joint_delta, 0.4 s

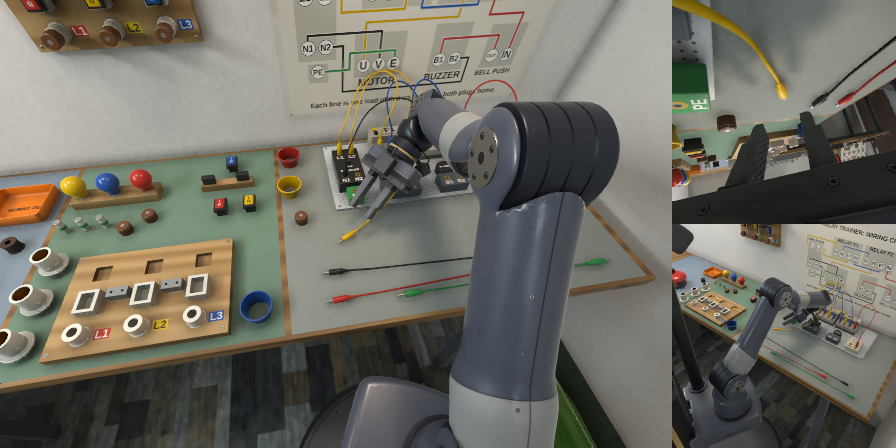R joints -20 46 65 36 104 47, 423 269 66, -66 37 -65, -48 -88 0, 34. Torso joints 327. Base. Head 20 52. Camera 12 180 545, 58 21 -79, 34 -94 0

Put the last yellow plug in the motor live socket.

R499502507503493499500 B500500500
